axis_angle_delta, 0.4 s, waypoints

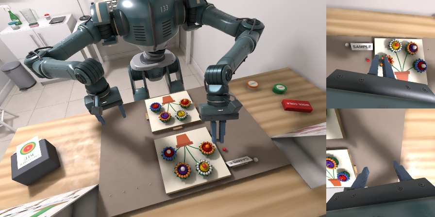R 462 -241 126, 0 0 -100, 18 -98 0, 70. L 645 97 109, 53 -11 -84, -21 -98 0, 12. Base. Camera 875 -102 568, -67 9 -74, 23 97 -9

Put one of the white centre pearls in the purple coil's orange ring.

right position: 0.0 0.0 0.0
left position: -12.8 -8.4 2.2; rotation: -0.03 0.02 -1.00 16.2; gripper: 0.0
base: 0.0 0.0 0.0
